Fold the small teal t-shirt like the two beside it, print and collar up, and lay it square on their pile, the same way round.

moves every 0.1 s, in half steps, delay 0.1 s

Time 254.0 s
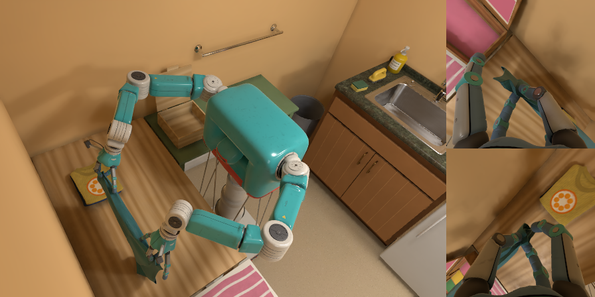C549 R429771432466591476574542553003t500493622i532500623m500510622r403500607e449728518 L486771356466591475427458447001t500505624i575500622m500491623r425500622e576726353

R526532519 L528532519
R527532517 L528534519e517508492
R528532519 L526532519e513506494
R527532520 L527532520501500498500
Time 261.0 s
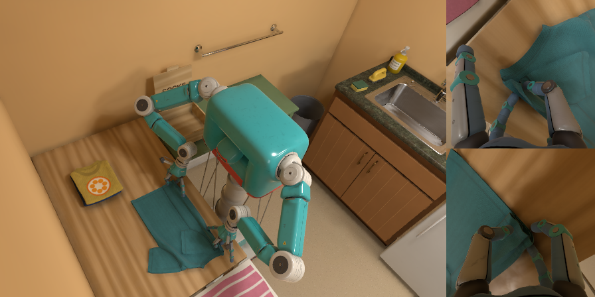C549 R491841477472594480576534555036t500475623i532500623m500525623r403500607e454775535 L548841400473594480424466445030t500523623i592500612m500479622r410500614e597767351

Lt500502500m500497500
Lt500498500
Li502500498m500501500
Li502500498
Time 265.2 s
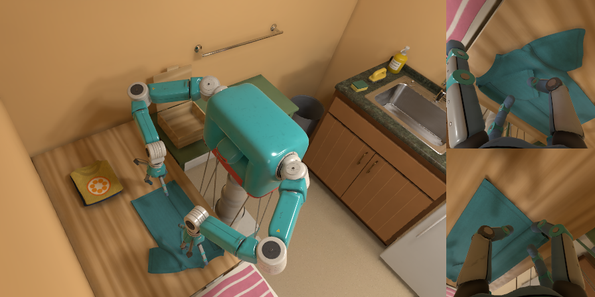C549 R471821463500600499581500558036t500475623i532500623m500525623r403500607e448754530 L514817387500600500419500441033t500523623i596500609m500477623r406500610e574747353

R461508475 L435510472
R463512473 L436518473
R463518473 L435524475
R464522474 L435528475
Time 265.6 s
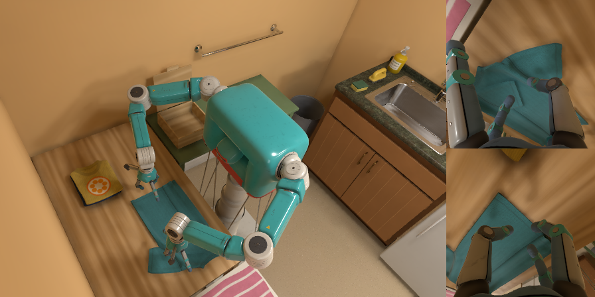C549 R462824456500600500581500558036t500475623i532500623m500525623r403500607e449756526 L499821381500600500419500441033t500523623i596500609m500477623r406500610e565751359

R466524478 L442530476
R470522480 L449530479
R476520482 L457528482
R481516485 L467524485
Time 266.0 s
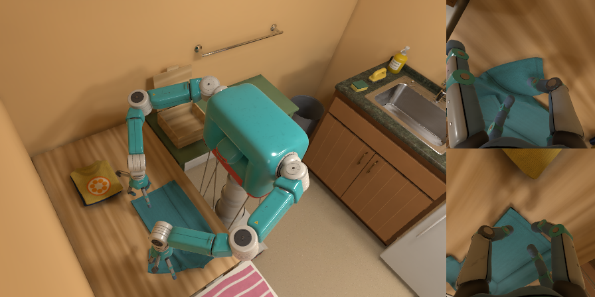C549 R455829451500600500581500558036t500475623i532500623m500525623r403500607e450759521 L486828376500600500419500441033t500523623i596500609m500477623r406500610e555756367

R487512491 L475518491
R492508495500500500500 L483510494
R497502498 L491504496
hold
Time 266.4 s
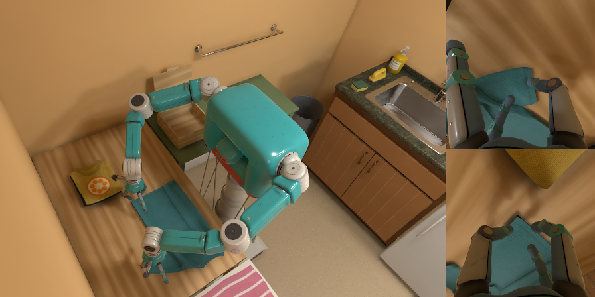C549 R451832449500600500581500558036t500475623i532500623m500525623r403500607e451760519 L481832374500600500419500441033t500523623i596500609m500477623r406500610e551758372

hold
hold
R500500500 L502500501
R503504499 L502504501
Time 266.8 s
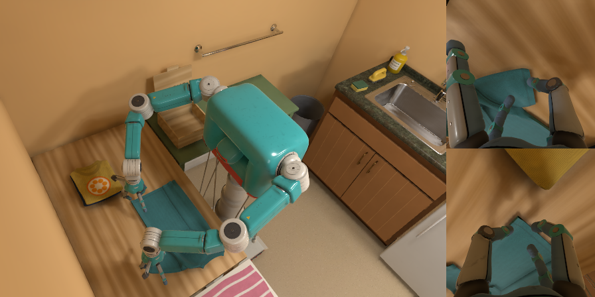C549 R451832449500600500581500558036t500475623i532500623m500525623r403500607e451760519 L481832373500600500419500441033t500523623i596500609m500477623r406500610e551758372

R504512501 L503512502
R503516502 L503516502
R503518502 L502518501
R503518502 L499518502
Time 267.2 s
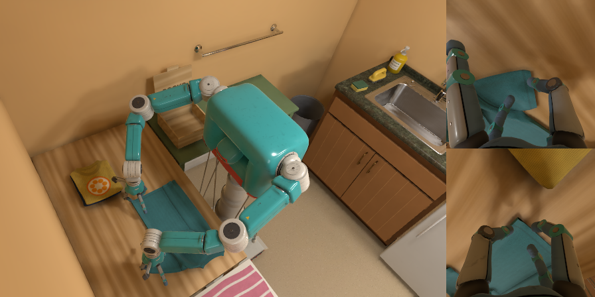C549 R452836449500600500581500559036t500475623i532500623m500525623r403500607e452762519 L481836374500600500419500441033t500523623i596500609m500477623r406500610e550760373

R504518501 L501520503
R504518501 L502520501
R503518502 L503518499
R503516502 L502516501
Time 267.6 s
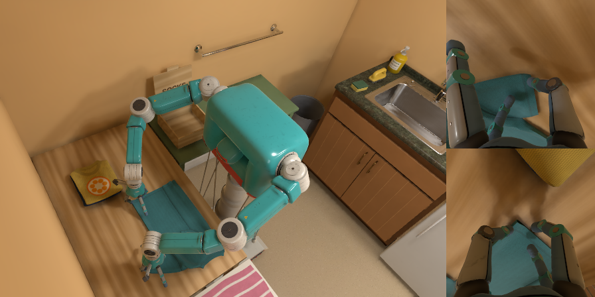C549 R452841449500600500581500559036t500475623i532500623m500525623r403500607e453765518 L481841374500600500419500441033t500523623i596500609m500477623r406500610e550763375

R503512502 L501512503
R502508501 L501508503
L502502501
hold
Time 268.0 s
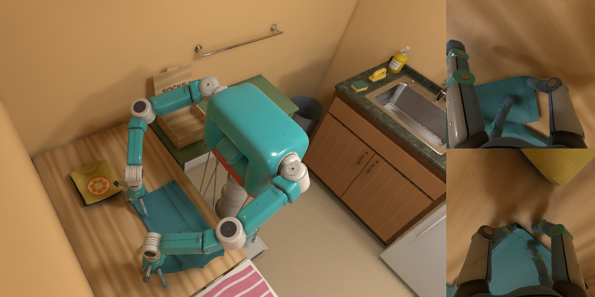C549 R453843449500600500581500559036t500475623i532500623m500525623r403500607e453766518 L481843374500600499419500441033t500523623i596500609m500477623r406500610e549764377

hold
R502498501 Lt500501500
Lm500499500
R502502501
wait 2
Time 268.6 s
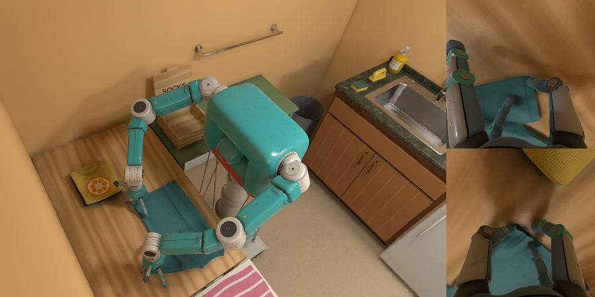C549 R453844449500600500581500559035t500475623i532500623m500524623r403500607e453766518 L481843374500600499419500441033t500523623i596500609m500477623r406500610e549764377

Lt500501501m500499501
hold
Lt500502501
R500500500
R500502500
hold
Lm500498501
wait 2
Rt500510502m500493501
Rt500513500
Rt500515498m500492500
Rt500518494m500490498
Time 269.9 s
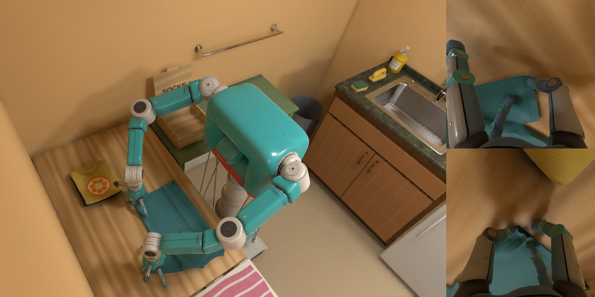C549 R453844449500600499581500559021t500485624i532500623m500520623r403500607e453766518 L481843374500600500419500441033t500524623i596500609m500477623r406500610e549764377

Rt500515494m500490497
Rm500490497
Rm500490497 Lm500497501
Rm500489497
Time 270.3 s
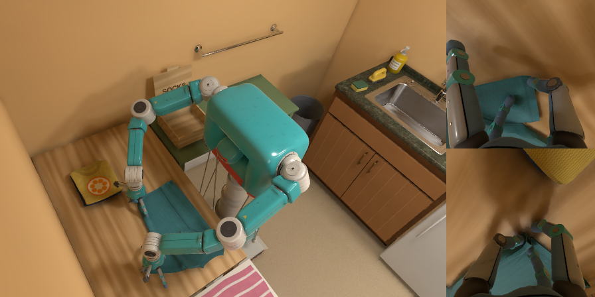C549 R453844449500600500581500559002t500498620i531500623m500513622r403500607e453766518 L481843374500600499419500441034t500524623i596500609m500477623r406500610e549764377

Rm500489496
Rm500488495
Rm500488494
hold
Rm500488494 Lt500491500i501500499m500508500r495500495
Lt500486499m500509499
Lt500486498m500509499r495500495
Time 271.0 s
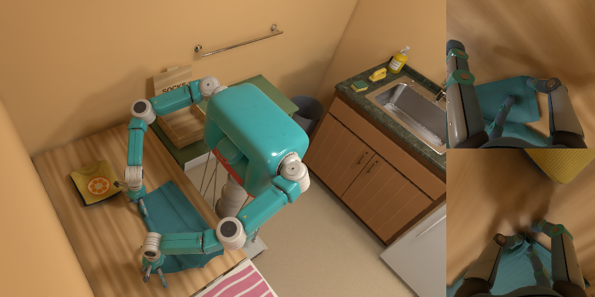C549 R453844449500600500581500559001t500497620i531500623m500512623r403500607e453766518 L481843374500600500419500441023t500517623i597500608m500481623r405500609e549764377

Lt500484496m500510498r495500495
Lt500486495m500510497r495500495
Lm500510497
Lm500511496
